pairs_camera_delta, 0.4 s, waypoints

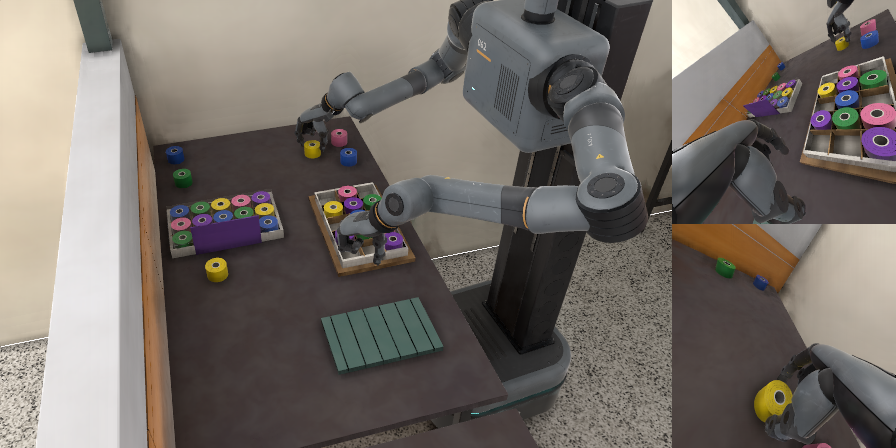R -69 -236 1766, 2 76 65, -86 -32 39, 28, tips 17 14 124, 26 75 125, 6 44 75, -13 40 66. L 53 62 1307, 2 77 64, 87 31 -39, 41, tips 17 -7 123, 27 -85 125, 6 -44 75, -13 -40 67. Base. Camera 997, -1 -76 -65

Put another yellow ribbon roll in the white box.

R: position x=-2 y=-16 z=-43 rotation rx=-0.2 ry=-6.4 rz=-5.3 grip=-15 thumb thumb_x=+1 thumb_y=+12 thumb_z=-1 index index_x=-1 index_y=-13 index_z=-2 middle middle_x=+0 middle_y=+0 middle_z=-5 ring ring_x=+0 ring_y=+0 ring_z=-5 | L: position x=+0 y=+0 z=+0 grip=-1 thumb thumb_x=+0 thumb_y=+1 thumb_z=+0 index index_x=+0 index_y=+0 index_z=+0 middle middle_x=+0 middle_y=+0 middle_z=+0 ring ring_x=+0 ring_y=+0 ring_z=+0 | base forward=+0 left=+0 turn_left=+0.0
